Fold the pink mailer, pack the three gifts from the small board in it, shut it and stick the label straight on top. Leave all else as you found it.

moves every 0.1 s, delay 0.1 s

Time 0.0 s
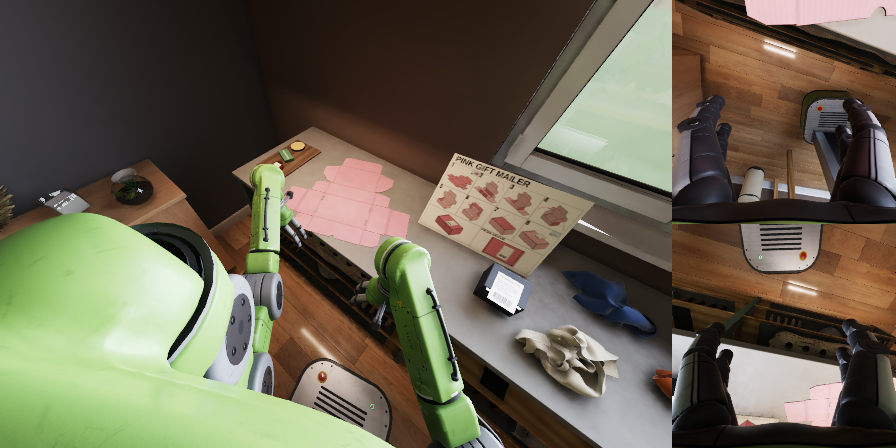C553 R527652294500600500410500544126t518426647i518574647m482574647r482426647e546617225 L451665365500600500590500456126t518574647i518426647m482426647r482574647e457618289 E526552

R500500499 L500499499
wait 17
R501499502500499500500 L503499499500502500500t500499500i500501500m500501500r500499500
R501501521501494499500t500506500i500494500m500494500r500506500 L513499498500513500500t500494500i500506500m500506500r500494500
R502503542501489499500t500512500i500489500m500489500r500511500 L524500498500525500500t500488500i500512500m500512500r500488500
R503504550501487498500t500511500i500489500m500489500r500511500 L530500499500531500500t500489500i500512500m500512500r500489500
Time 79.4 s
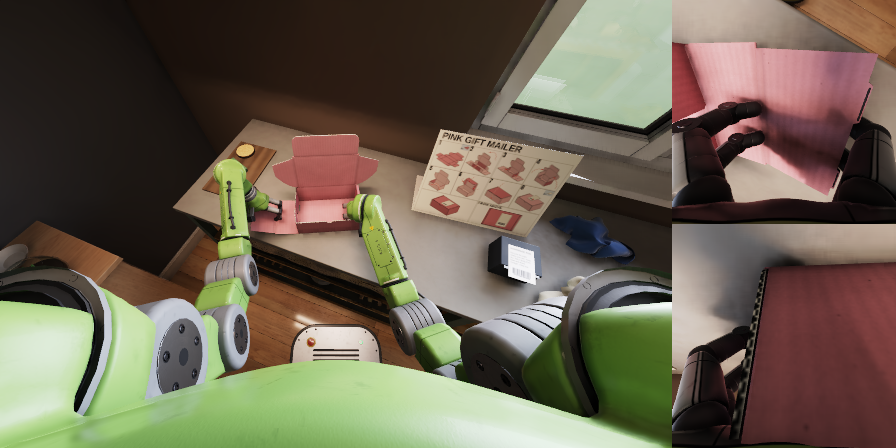C561 R518683367497584554400500494005t519484629i518505626m482505629r482484628e542635260 L437683360521598501403521494044t518530631i518470631m482471630r482529631e440629285 E500560

L519486502500500500500
L520481502
L524476501t500497500
L528472500t500496499e509494501
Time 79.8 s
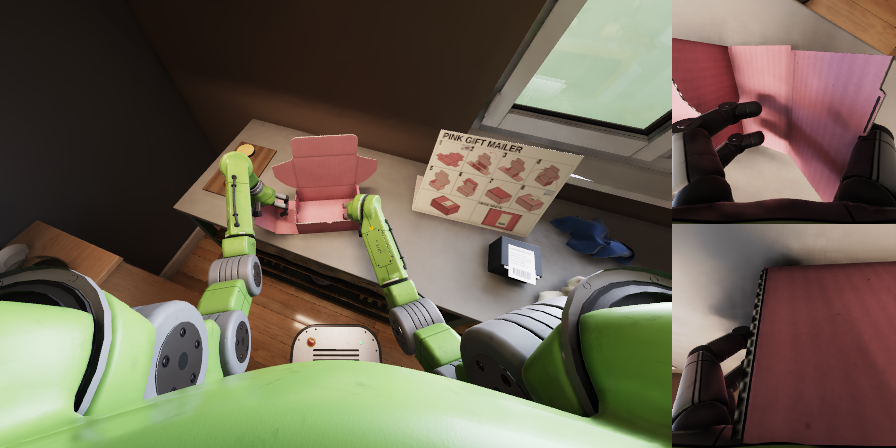C561 R518683367498584554400501494005t519484629i518505626m482505629r482484628e542635261 L444674361521598501403521493046t518532631i518470631m482471630r482531631e443626285 E500560

L532470500e510494503
Re501503497 L536474500t500497499r500496499e512491502
L539480499r500497499
L541486499
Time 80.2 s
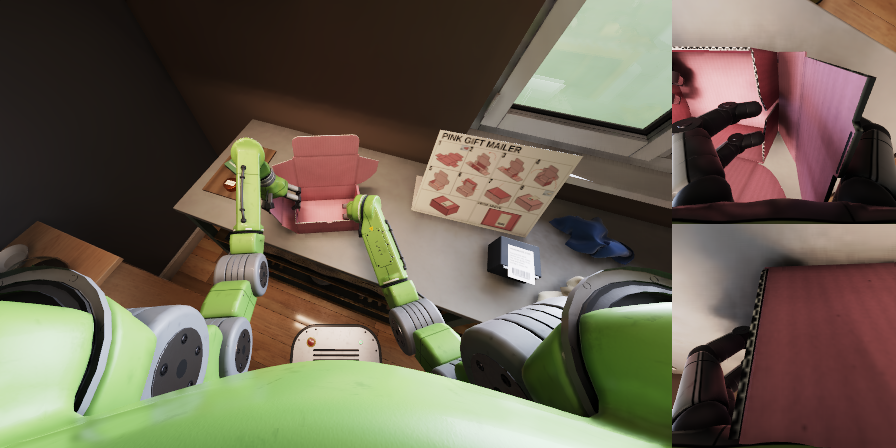C561 R518683367497584554400500494005t519484629i518505626m482505629r482484628e542636260 L459664360521598501402521494042t518528630i518470631m482471630r482528631e447624285 E500560

L543493500
L543500501
L540506501t501500500r500500499
L528507500r500497499
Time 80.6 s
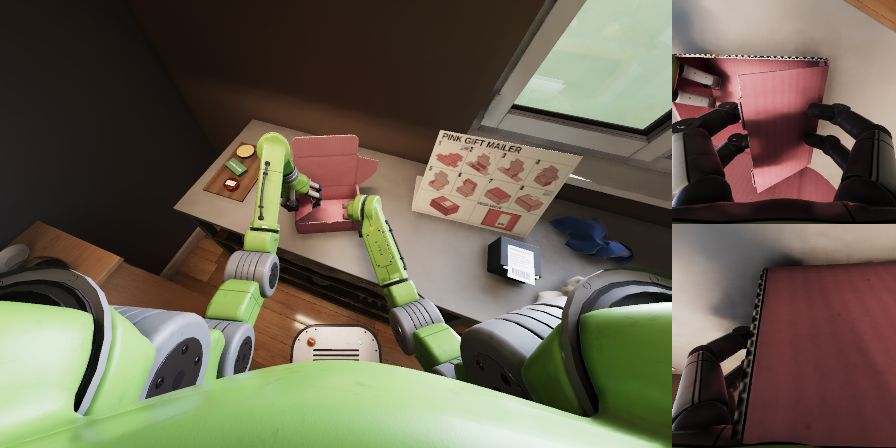C561 R518683367498584554400501494005t519484629i518505627m482505629r482484628e542636261 L476662360520598501402520493044t518530630i518470631m482470631r482531630e454622286 E500560

L513505500i500501499r500496500
hold
Lt499500501r500499501
hold
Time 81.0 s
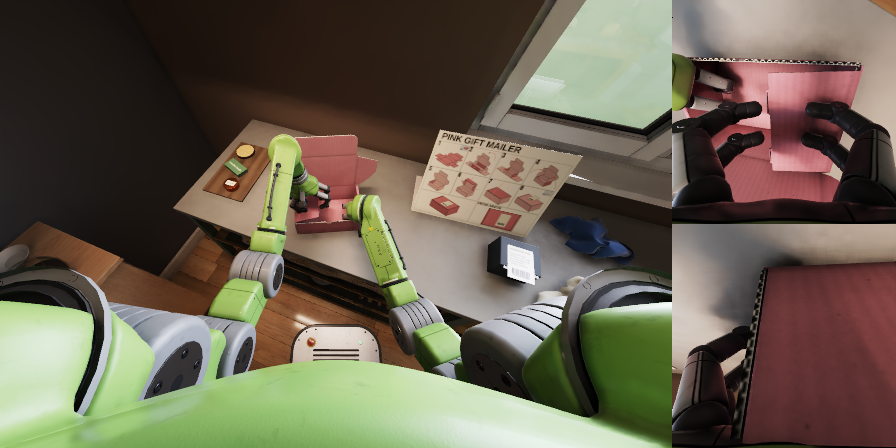C561 R517683367498584554400501494005t519484629i518505626m482505629r482484628e542636261 L479663359521598501402521494042t519528630i518470631m482470630r482528629e454623286 E500560

hold
Lt500501500r500501501
hold
L500501501t500503500i500499500m500499500r500503501
L493495501t500507505i500493506m500493507r500510508
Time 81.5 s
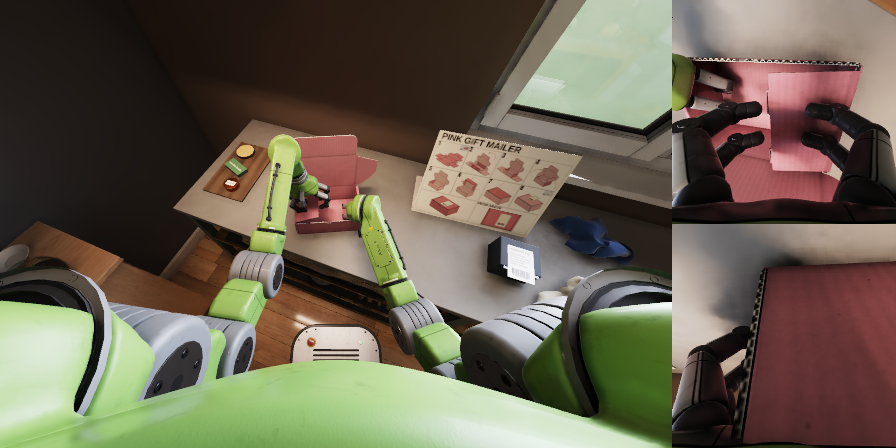C561 R518683367498584554400501494005t519484629i518505627m482505629r482484628e542636261 L479663359521598501403521494043t518529630i518470631m482470630r482527630e454623286 E500560

L485487500t500509510i500488513m500488513r500516515
L481482499t500510512m500490512r500516515
L479481500500499500500m500494507r500515511
L478483500t500504504r500506504
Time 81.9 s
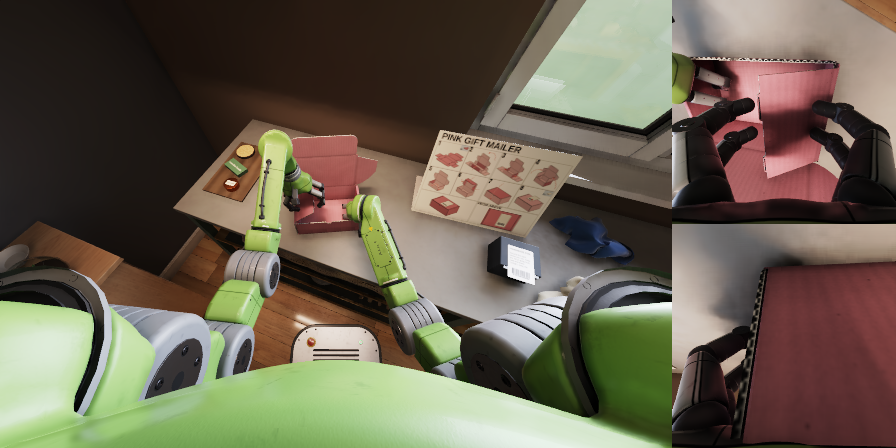C561 R518683367498584554400501494005t519484629i518505626m482505629r482484628e542636261 L472657359521598502403522493066t518540641i518458643m482459642r482545645e452619286 E500560

L477485500t500504502i500500501r500497499
L476486499t500501499r500493497
L474486499t500499498
L465488498499500501500t500498499
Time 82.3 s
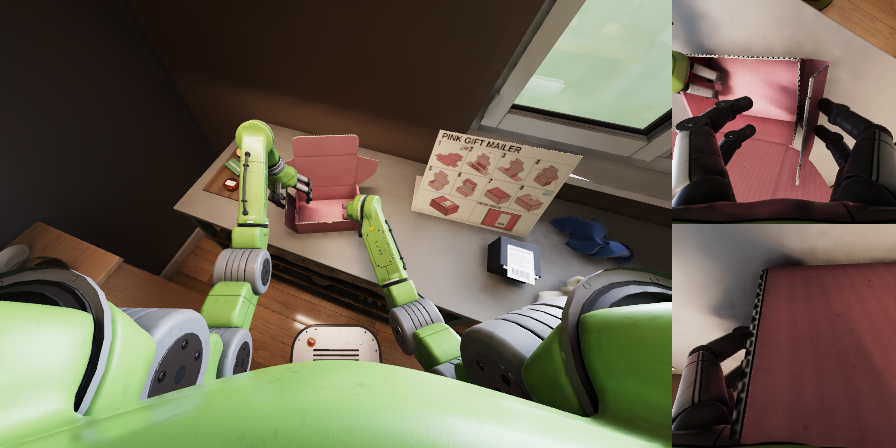C561 R518683367497584554400500494005t519484629i518505626m482505629r482484628e542636260 L461650358522598502403522493069t518543644i518458644m482458644r482543645e448615285 E500560

L454492497r500499499
L455495497t500500501
L464498497500500502500
L471500497
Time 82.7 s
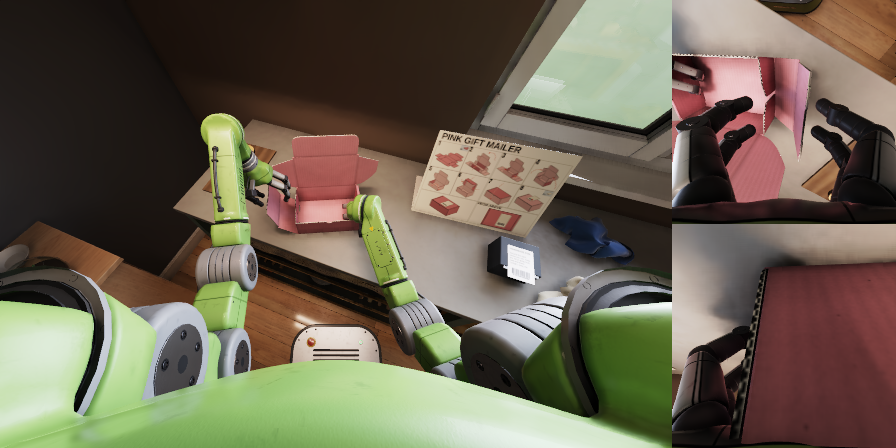C561 R518683367497584554400500494005t519484629i518505626m482505629r482484628e542636260 L444646357521598501403521493068t518542644i518458644m482458644r482542644e441612285 E500560

L473500497499500502500
L472502497499500503500
L471505498500500503500
L471506498500500503500
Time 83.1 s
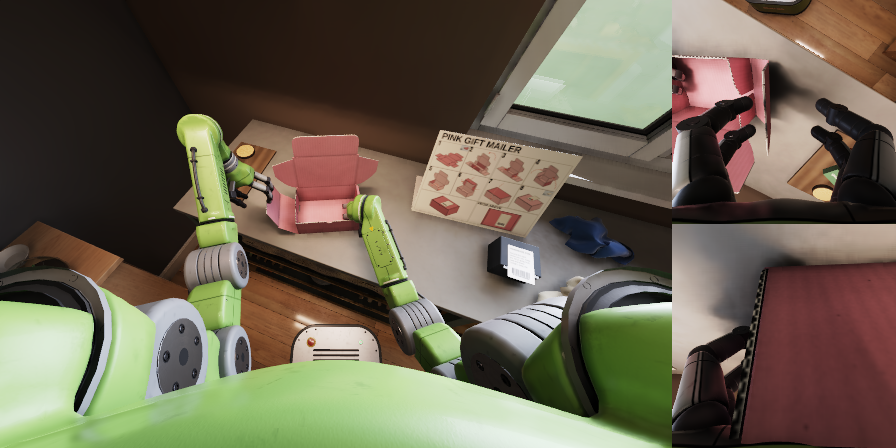C561 R518683367497584554400500494005t519484629i518505626m482505629r482484628e542636260 L431647355518598501402518493068t518542644i518458644m482458644r482542644e437611285 E500560

L472507497499500503500
L474520497499500505500
L478537498500500506500
L494541500500500506500
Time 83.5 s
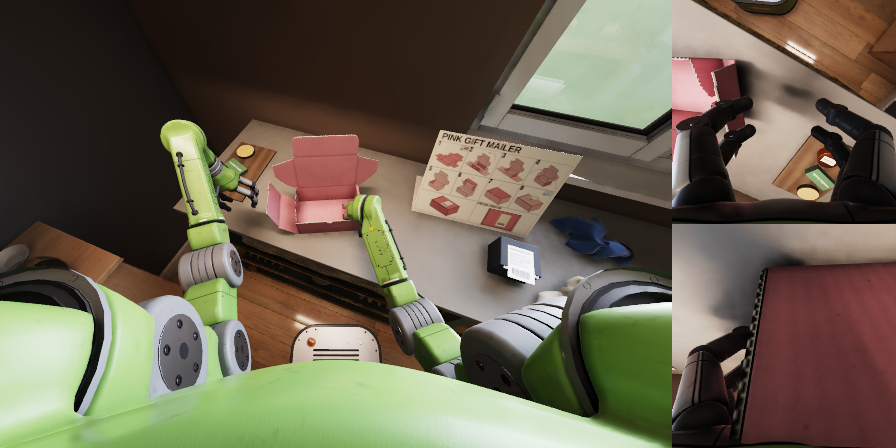C561 R518683367497584554400500494005t519484629i518505626m482505629r482484628e542636261 L419654354513599500401513493068t518542644i518458644m482458644r482542644e434618285 E500560

L512535502500499505500
L524519503500500502500
L529503503501500498500
L530495503501500497500
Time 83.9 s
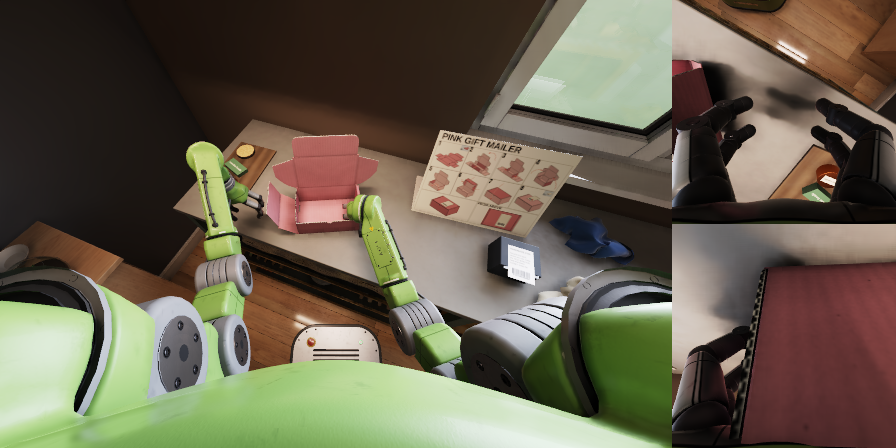C561 R518683367497584554400500494005t519484629i518505626m482505629r482484628e542636260 L424665354509600500401509493068t518542644i518458644m482458644r482542644e438624283 E500560

L530494503500500496500
L529495504500500495500
L529497505500500495500
L528497505500500494500
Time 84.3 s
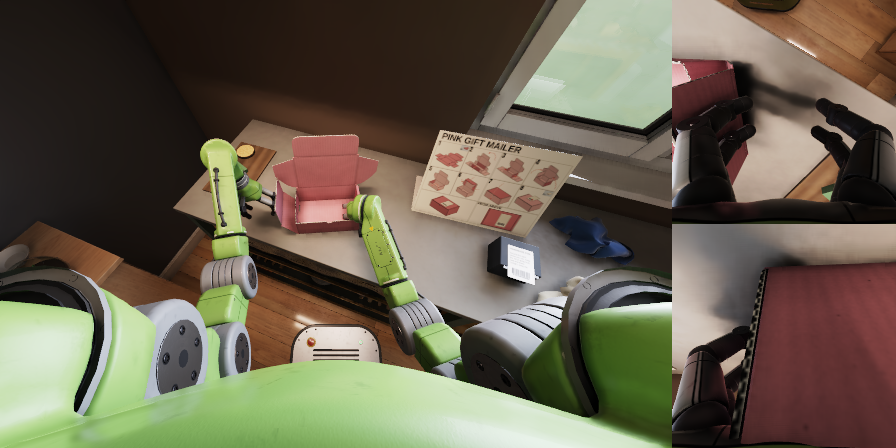C561 R518683367497584554400500494005t519484629i518505626m482505629r482484628e542636260 L436663355515599501401515492068t518542644i518458644m482458644r482542644e441623283 E500560

L528497505500500494500
L529503506502500495500
L531510507504500497500
L530513508505500498500
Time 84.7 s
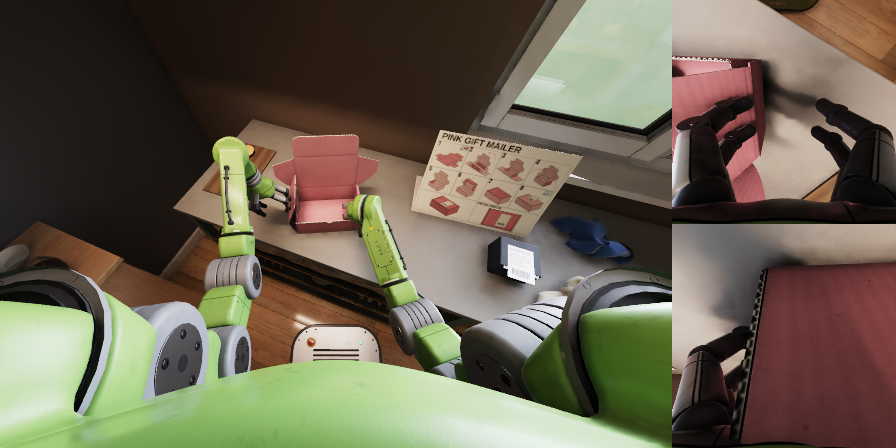C561 R518683367497584554400500494005t519484629i518505626m482505629r482484628e542636260 L447662357521598502403521493068t518542644i518458644m482458644r482542644e443622283 E500560

L529512508505500500500
L531511508504500500500
L534510509504500500500i500486503m500495501
L524508507503499501500i500483503m500498500
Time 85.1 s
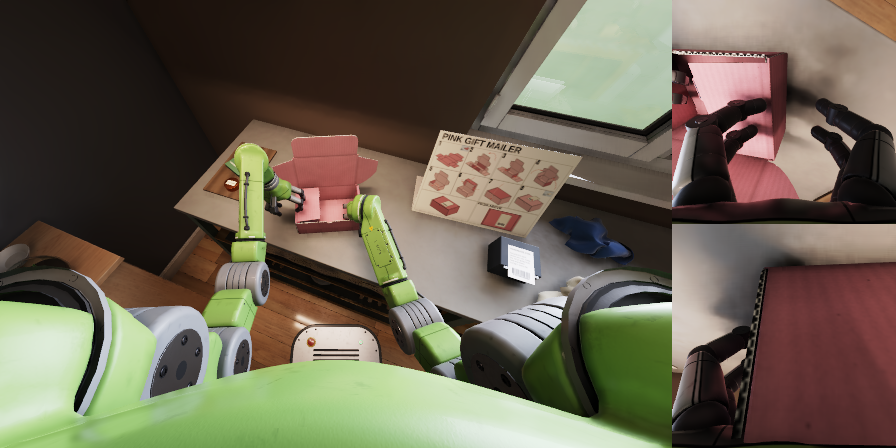C561 R518683368498584554400501495005t519484629i518505627m482505629r482484628e542636261 L462667361523597509403524495062t518542644i518464643m482459644r482542644e449627282 E500560

Li500490501
Lm500501500
Li500498500m500501500
Li500501500
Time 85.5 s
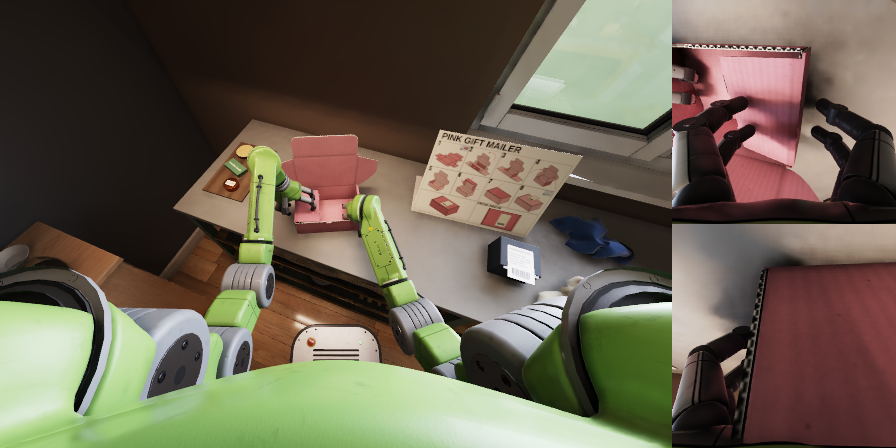C561 R518683367498584554400501495005t519484629i518505627m482505629r482484628e542636261 L465668361522597511403523495074t518542644i518452644m482457644r482542644e449627281 E500560

L501501501i500502500
L502501501t500496495i500509495m500505494r500496494
L503501502501500500500t500494493i500510494m500505493r500495493
L504502502t500495493i500509493m500504493r500495493
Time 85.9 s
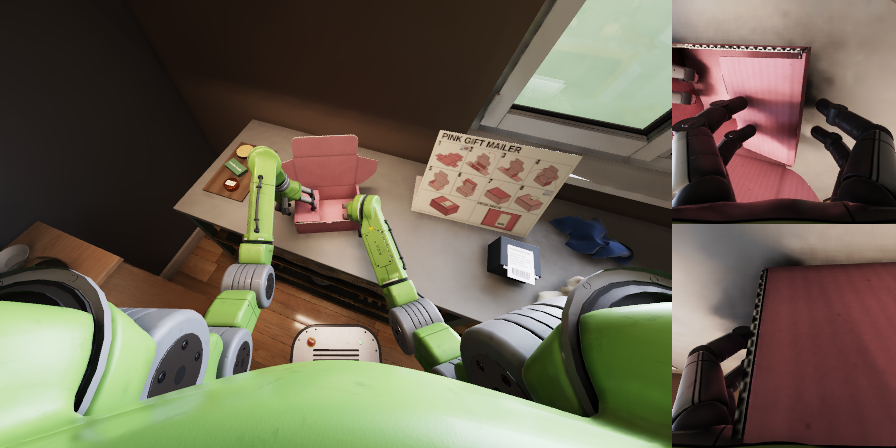C561 R518683367498584554400501495005t519484629i518505627m482505629r482484628e542636261 L466668362522597512403523495067t518540641i518456642m482461641r482539641e449628280 E500560

L504503502501500501500t500497495i500507493m500504493r500496493
L503503502i500506493m500504493r500496493
L501504502501500500500t500502503i500507494m500505495r500501501
L500506503t500504506i500506497m500505498
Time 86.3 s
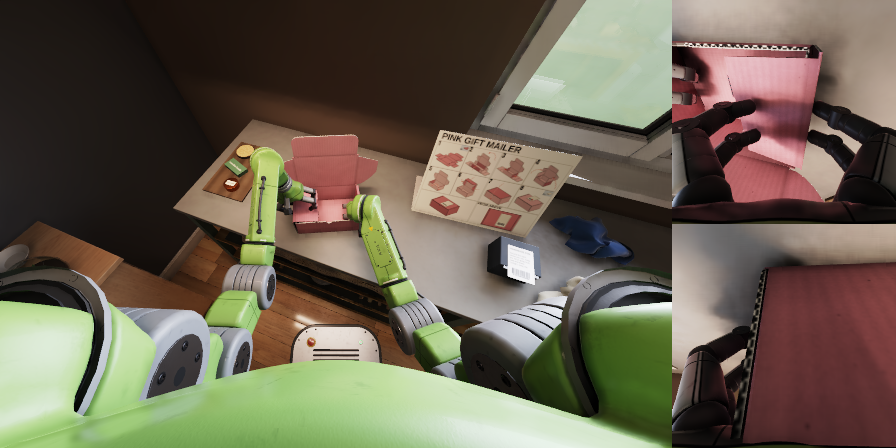C561 R518683367498584554400501495005t519484629i518505627m482505629r482484628e542636261 L467668362522597513403523495055t518535635i518464634m482466633r482535633e450628280 E500560

L499508503501500500500i500506499m500505499
L498510503502500501500i500505500m500505500
L498511502503500503500m500505500
L498512501504500506500i500505500m500505500
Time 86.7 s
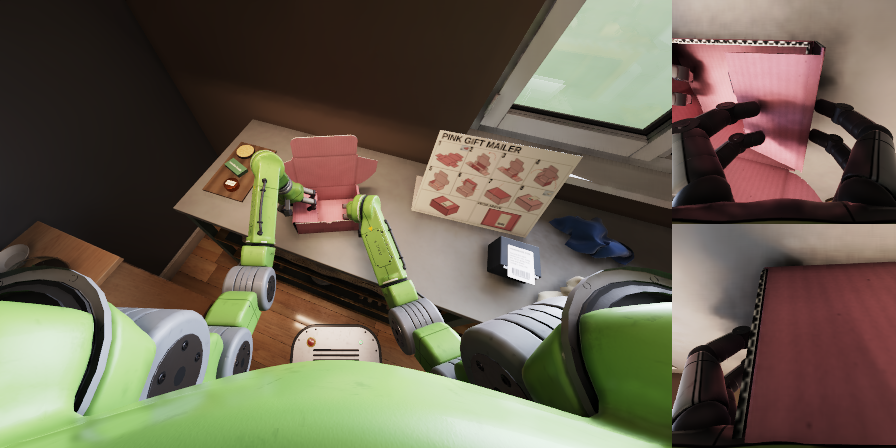C561 R518683367498584554400501495005t519484629i518505627m482505629r482484628e542636261 L466671363522596515403523496055t518540641i518469631m482473631r482537637e450630279 E500560

L496512501505499507500i500501500m500505500
L496513502507498508500m500505500
L497515501510497510500i500499500m500505500
L497515501512497510500t500491495i500506498m500506498r500492499
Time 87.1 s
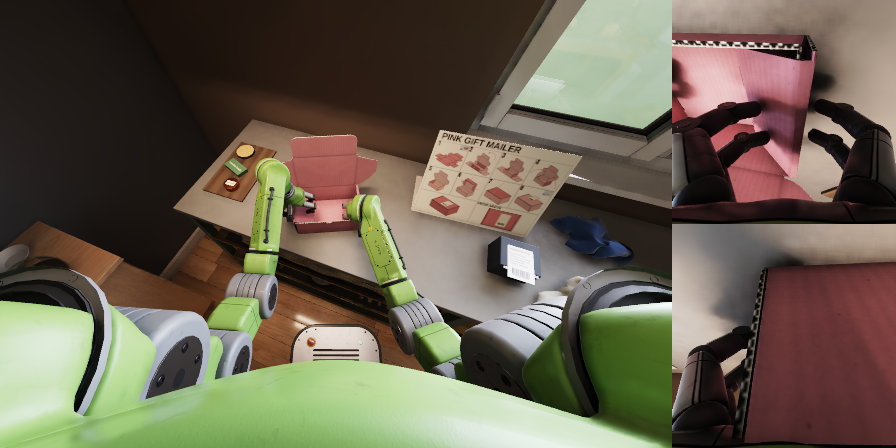C561 R518683367498584554400501495005t519484629i518505627m482505629r482484628e542636261 L465676364511596524401513495054t518540641i518470631m482477631r482537637e451634273 E500560

L497514501512498508500t500490492
L496513501512498507500t500492492i500506498m500504498r500493497
L496512501512498506500t500496494i500504499m500504498r500496497
L496509501511499504500t500498497i500504500m500505499r500496497
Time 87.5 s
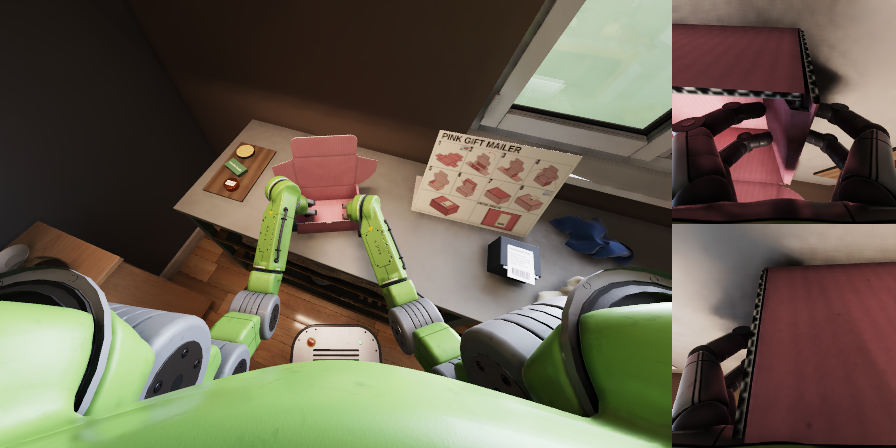C561 R518683367498584554400501495005t519484629i518505627m482505629r482484628e542636261 L463681364500591541400503493038t518530633i518475629m482480629r482529635e451639263 E500560

L496506500508500502500t500498498i500504499m500507498r500496497
L495504499505499502500t500498499i500505499
L495504499503499501500t500498499i500507498m500508497r500497498
L495504500502500501500t500498499i500508498m500509496r500497499
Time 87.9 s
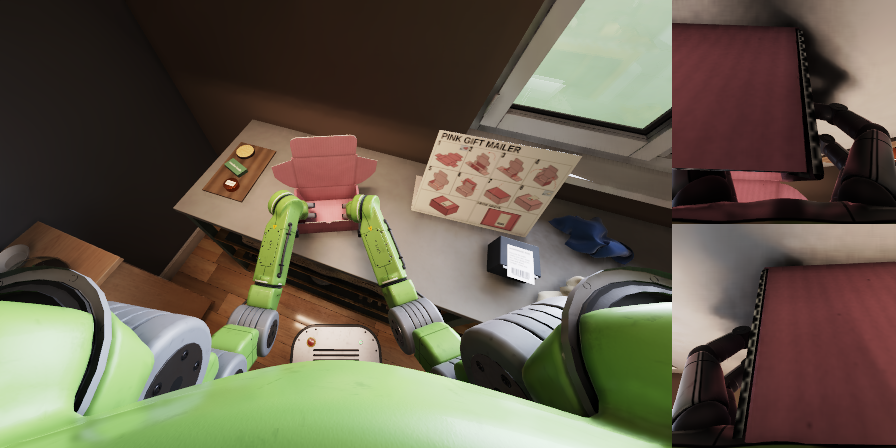C561 R517683368498584554400501495005t519484629i518505627m482505629r482484628e541636261 L462682365497586551400501493037t518528631i518475629m482480630r482525632e451640259 E500560

L495504500501500501500t500498500i500509498m500510496r500497500
L495503500t500498499m500511495r500497499
Lt500498499i500510497m500511495r500497499
L494503500t500498499i500511497m500512494r500497499
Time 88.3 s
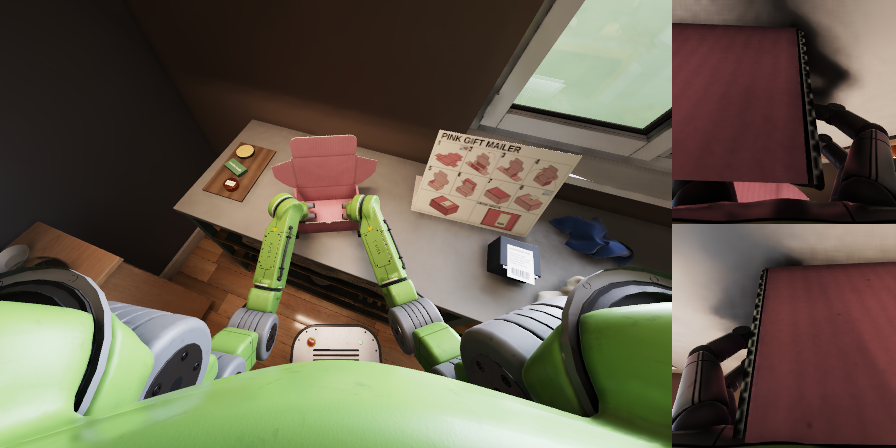C561 R517683368498584554400501495005t519484629i518505627m482505629r482484628e541636261 L462681365497585553400501493033t518525630i518475629m482481630r482522630e450640257 E500560

L494502500t500498500i500511496m500513494r500497499
Lt500498500i500512496m500513493r500497499
L494501500m500514493r500497499
Lt500498499i500513495m500514492r500497499
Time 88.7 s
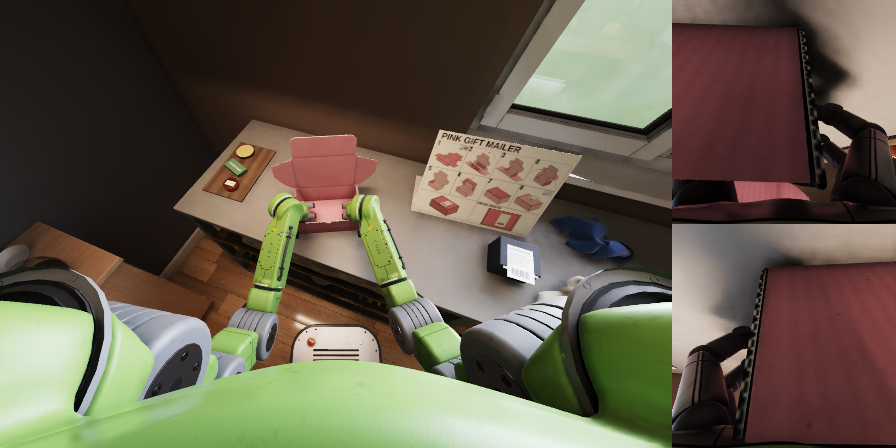C561 R517683367498584554400501495005t519484629i518505627m482505629r482484628e541636261 L462681365497585553400501493030t518523629i518477629m482482630r482518629e450640257 E500560

Lt500498499m500515492r500497499
L494501499t500498499i500513495r500496499
Li500511495m500514492r500496499
L495500500t500498500i500511495r500496499
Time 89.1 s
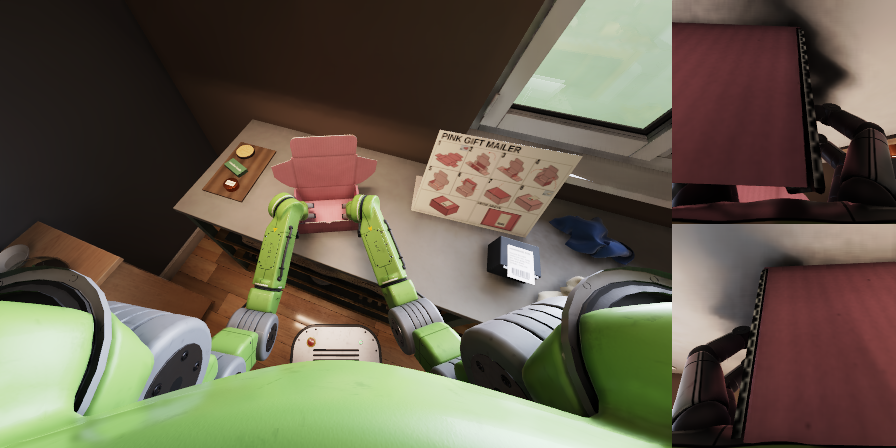C561 R517683367498584554400501494005t519484629i518505627m482505629r482484628e541636261 L462681364497585553400501493022t518520628i518482628m482485629r482516629e450640257 E500560

L495500500t500498499i500510494m500513491r500496498
Lt500498499i500510494m500513491r500496498
Lt500498499m500513492r500496498
Lt500488496i500517493m500521490r500486492
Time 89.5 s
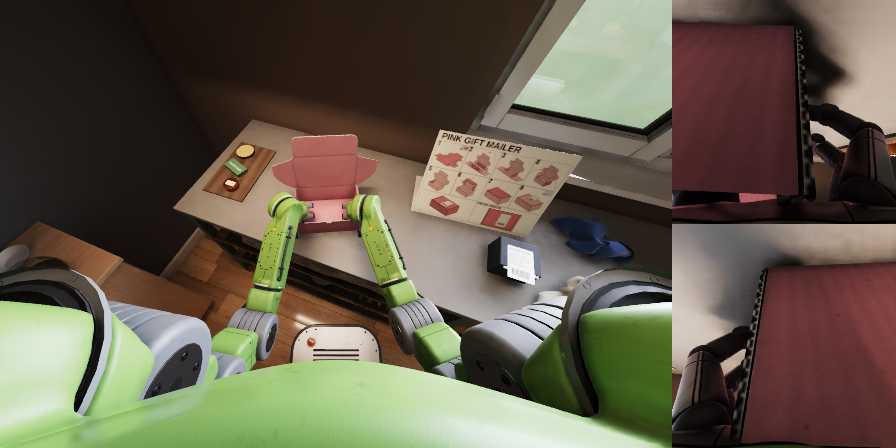C561 R517683367497584554400500494005t519484629i518505627m482505629r482484628e541636260 L462681364497585553400501493016t518518627i518486626m482488627r482514627e450640257 E500560

Lt500487495i500519492m500524488r500486491
L497500499500500500500t500488496i500517493m500524488r500485491
Li500517491m500524486r500484489
Lt500490494i500517489m500524484r500483488
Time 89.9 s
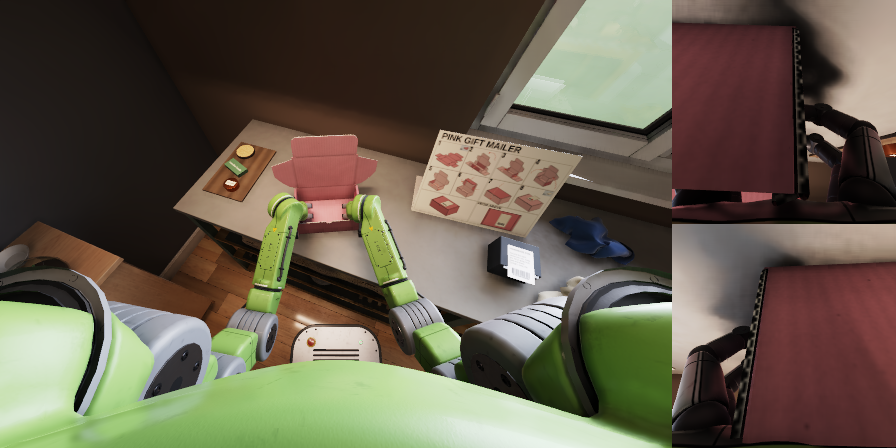C561 R517683367497584554400500494005t519484629i518505627m482505629r482484628e541636261 L462681364497585553400500493005t518513628i518492627m482492629r482513628e450640257 E500560

L496502501t500492495i500514491m500521486r500486490
L496506502t500494496i500511493m500518489r500489493
L496509502t500496498i500509496m500515492r500492495
L497511502t500497498i500507497m500513493r500494496
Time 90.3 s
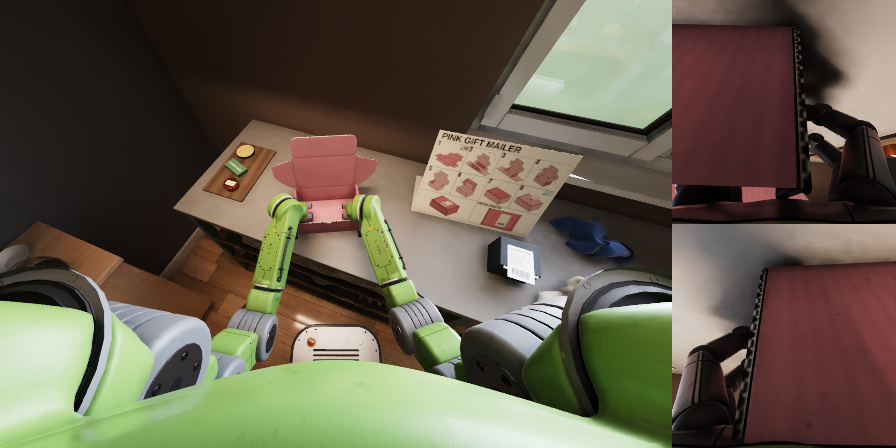C561 R517683368498584554400501494005t519484629i518505627m482505629r482484628e541636261 L462682365497585553400501493005t518513628i518492627m482492629r482513628e450640257 E500560

L497513502t500498499i500506498m500512494r500495497
L496516502i500505498
L496517502t500498500i500504499m500510496r500496498
L496518502t500499500r500496499
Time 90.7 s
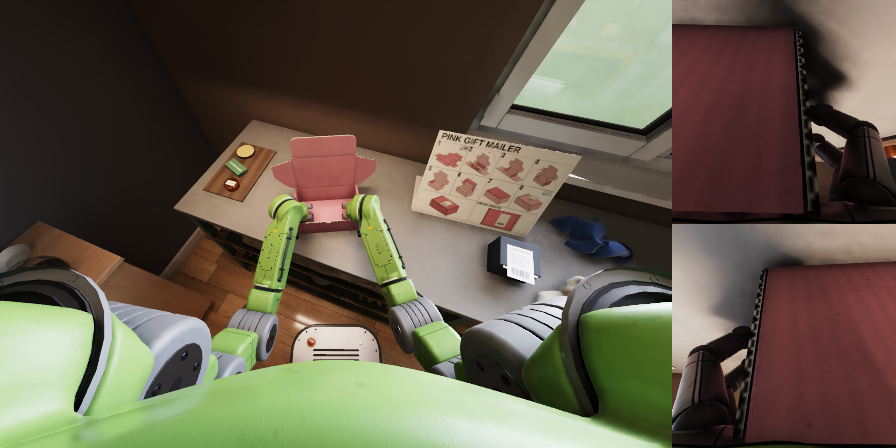C561 R517683368498584554400501494005t519484629i518505627m482505629r482484628e541636262 L462683366497584554400501493005t518514627i518492627m482493629r482514627e450641258 E500560

L496519502i500503499
hold
hold
R502506498t499514492i500485489m500478484r500520488 L496508502m500509496r500497499
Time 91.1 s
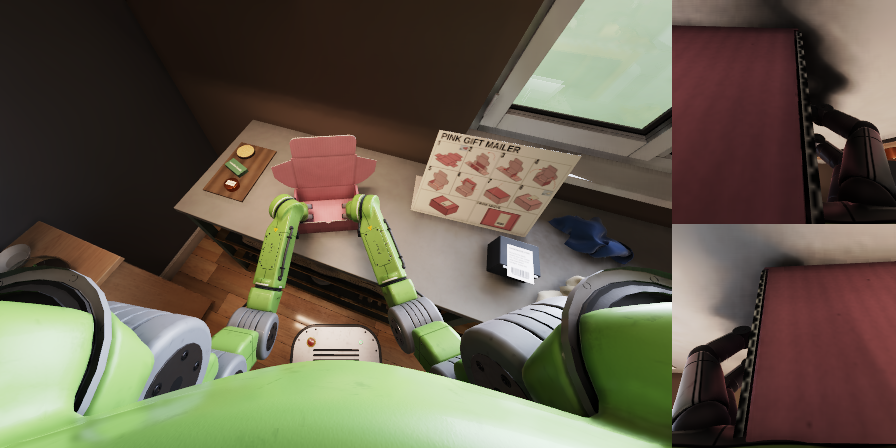C561 R517683369498584554400501494005t519484629i518505627m482505629r482484629e541636262 L462683366497585553400501493006t518514627i518492627m482493629r482514627e450641259 E500560

R503498498i500486490m500479485r500519489 L497501502t500495498i500508496m500514492r500492496
R506497496500501502500t500512493i500487491m500480486r500517490 L501499502501501500500t500492496i500512493m500519488r500487493
R511497494501503501500t500511494i500487491m500481487r500516491 L506499500501502500500
R516498489501504501500t500510494i500489491m500482487r500514492 L511499497501503500500i500513492
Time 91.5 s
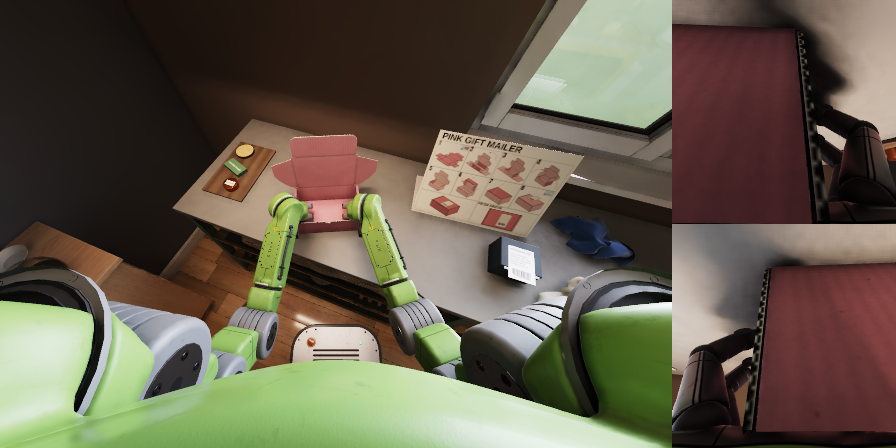C561 R518682366497585553400500495005t518485629i518506628m482505630r482485629e542635258 L462683364497585552400500494005t518514628i518492627m482493629r482514627e451640256 E500560

R520498487501505501500t500509495i500490492m500483488r500513493 L515500497501504500500m500520487r500487493
R518499489501505500500t500508495i500491493m500484489r500512494 L514500498501504500500
R514500493500504500500t500507496m500485490r500511494 L509500499500502500500
R508501496r500510495 L504501500500501500500
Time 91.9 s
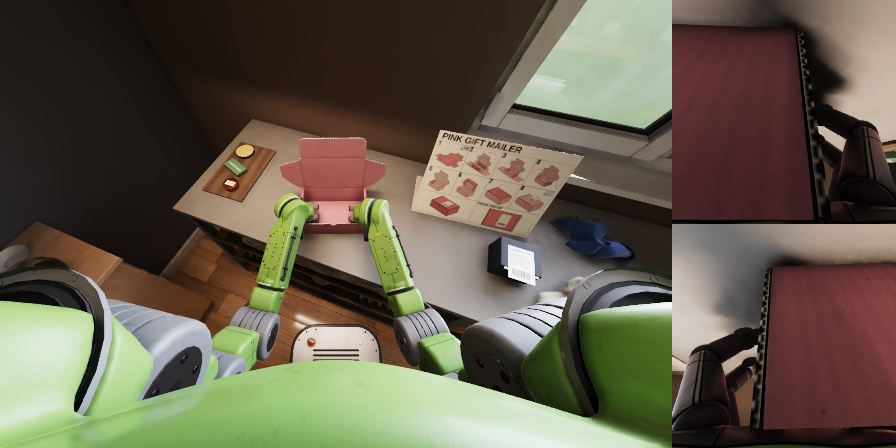C561 R524682362500584554400500501005t518485630i518506628m482506630r482485629e544636254 L469683364501585553400500501005t518513628i518493627m482493630r482514628e451640257 E500560

R504500498m500486490
Rt501506497i500492494m500486491
Rr500509496 L497500499
B500500499
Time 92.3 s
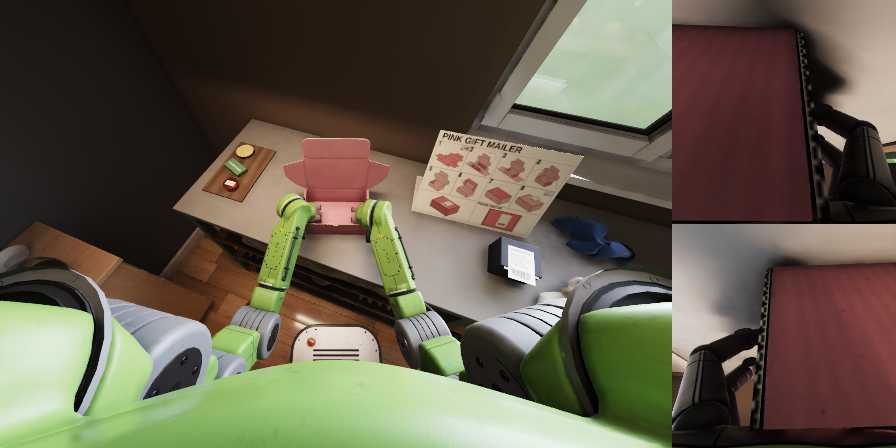C561 R526682361501585553400499502005t519485630i518506628m482506630r482485629e544636253 L470683364502585553400501502005t518513628i518493628m482493630r482514628e452640257 E500560

B501506492
B503517480
B506529465
B509540452
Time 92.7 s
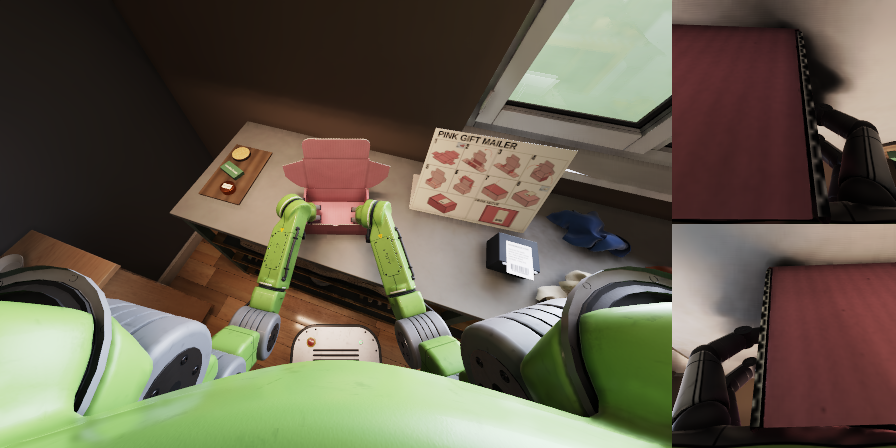C561 R524682361500585553400499502005t519485630i518506628m482506631r482485629e543636254 L469683365501585553400500502005t518513628i518493628m482493630r482514628e450640256 E500560

B512549442
B514555434
R501500500500501500500t499505497r500508496 B515558429
B515560427
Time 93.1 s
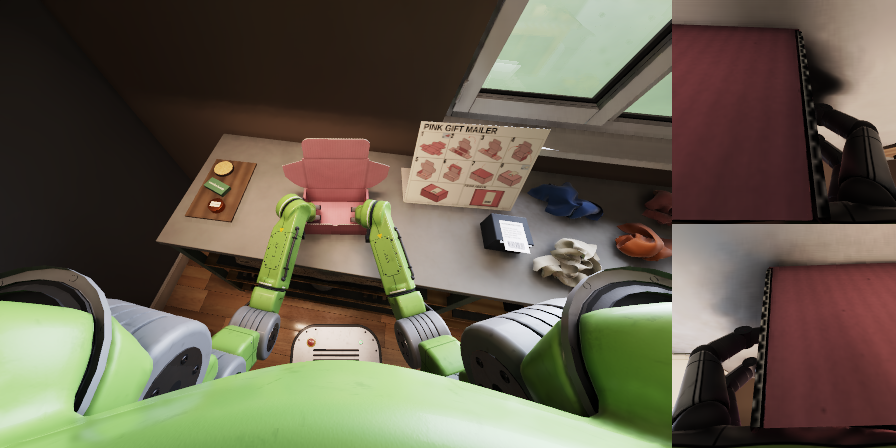C561 R526682361501584553400500502005t519485630i518506628m482506631r482485629e544636254 L470683365502585553400501502005t518513628i518493628m482493630r482514628e452640258 E500560

B515557430
B514553435
Li500512492m500519487r500488494 B511547443
B509539453
